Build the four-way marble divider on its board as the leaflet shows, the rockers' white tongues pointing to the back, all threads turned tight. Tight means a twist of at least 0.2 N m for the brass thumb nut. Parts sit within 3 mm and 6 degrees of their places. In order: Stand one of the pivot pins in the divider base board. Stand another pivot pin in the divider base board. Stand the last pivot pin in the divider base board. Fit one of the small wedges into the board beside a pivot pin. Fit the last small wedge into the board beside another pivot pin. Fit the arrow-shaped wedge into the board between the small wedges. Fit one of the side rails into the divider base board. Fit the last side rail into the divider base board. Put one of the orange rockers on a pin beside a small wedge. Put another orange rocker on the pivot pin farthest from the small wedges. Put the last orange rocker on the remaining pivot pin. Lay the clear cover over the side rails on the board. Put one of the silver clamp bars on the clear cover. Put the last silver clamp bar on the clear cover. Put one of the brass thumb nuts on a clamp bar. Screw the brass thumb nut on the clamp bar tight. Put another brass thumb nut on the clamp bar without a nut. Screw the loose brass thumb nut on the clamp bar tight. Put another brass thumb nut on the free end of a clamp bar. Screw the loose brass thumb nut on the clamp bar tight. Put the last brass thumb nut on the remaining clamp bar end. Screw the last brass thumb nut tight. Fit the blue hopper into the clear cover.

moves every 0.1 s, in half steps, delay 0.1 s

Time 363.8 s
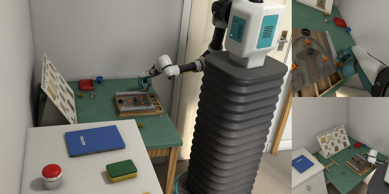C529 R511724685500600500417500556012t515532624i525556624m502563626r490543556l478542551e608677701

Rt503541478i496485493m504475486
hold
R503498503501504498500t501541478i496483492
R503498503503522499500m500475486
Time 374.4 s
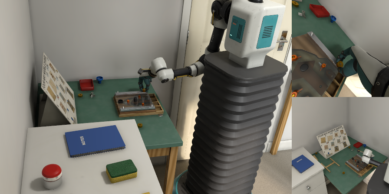C529 R511724685500600500449500586014t507533623i525557624m507565625r490542557l478541551e601680689

R505496504502504501500t519542476m500477488r500502499
R505496504500522500500i495483492m502478489
R503496503501540498500
R501496503501534498500t517542476i493481491m495475486
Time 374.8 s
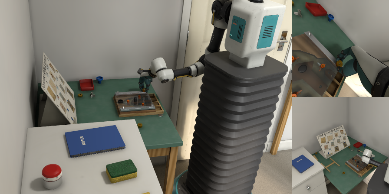C529 R512724685500600500457500590014t510533623i528559624m511565625r490543556l478542551e600680688

hold
hold
Rt519542476m501478489
hold
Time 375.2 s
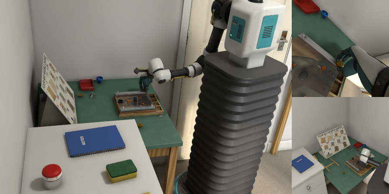C529 R511724685500600500466500594013t510533623i527559624m502563624r490543556l478542551e597680686

R503496503502498501500t511523491i496490496m503489495
R501494503502488501500t498500500i500499500m502502501
R499494504500466500500t498497500i500501500m501505501
R499494504500436500500t498496499i499502499m500506500
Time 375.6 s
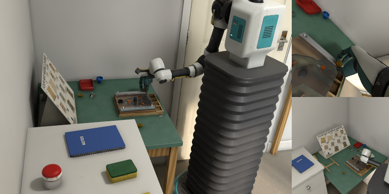C529 R512724685500600500461500592015t511532624i528561625m501562624r490543556l478542551e598680686

R502496501500414500500t501492499i500506499m500509500r500499502l500499501
R501496496500404500500t503494500i498507501m503506501r500496504l501497503
R500496494499422502500t504496501i497505501m503501501r500499505l500499504
R499496496499456502500t503500501m503498501r500499503l500499503
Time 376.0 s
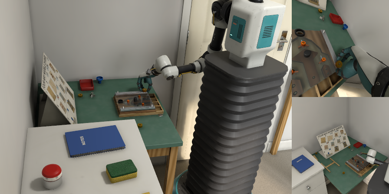C529 R511724686501600501418500557031t512523624i526567625m503571625r490541559l478540553e606678698

R499496496m503498500r500501504l500501504
Rt501502500i499501500
Rm501500500r500501503
Rr500500502l500500501
